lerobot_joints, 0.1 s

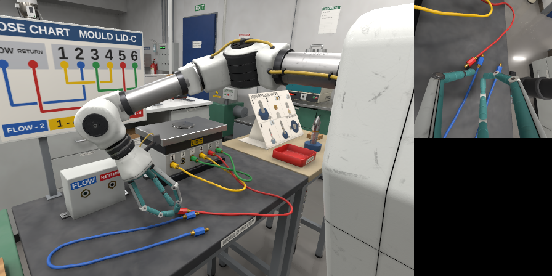R joints 96 -4 -114 69 -79 101 86, 456 31 55, -15 -51 -85, -96 28 0, 16, tips 0 -29 200, 6 3 200, -6 4 200. Torso joints 369. Base. Camera -15 268 429, 77 -55 -32, -57 -82 4
{"j1.pos": 96.0, "j2.pos": -3.9, "j3.pos": -113.8, "j4.pos": 68.8, "j5.pos": -78.9, "j6.pos": 101.2, "j7.pos": 86.0, "grip.pos": 9, "thumb_x.pos": 0.0, "thumb_y.pos": -29.1, "thumb_z.pos": 199.9, "index_x.pos": 6.2, "index_y.pos": 3.4, "index_z.pos": 199.8, "middle_x.pos": -6.1, "middle_y.pos": 3.6, "middle_z.pos": 199.9, "t1.pos": 369.3, "forward.pos": 0.0, "left.pos": 0.0, "turn_left.pos": 0.0}

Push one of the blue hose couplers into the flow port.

{"j1.pos": 95.8, "j2.pos": -3.9, "j3.pos": -114.0, "j4.pos": 68.8, "j5.pos": -79.2, "j6.pos": 100.8, "j7.pos": 86.0, "grip.pos": 9, "thumb_x.pos": 0.0, "thumb_y.pos": -29.8, "thumb_z.pos": 199.7, "index_x.pos": 6.0, "index_y.pos": 3.5, "index_z.pos": 199.8, "middle_x.pos": -5.1, "middle_y.pos": 2.6, "middle_z.pos": 198.8, "t1.pos": 369.3, "forward.pos": 0.0, "left.pos": 0.2, "turn_left.pos": 0.0}
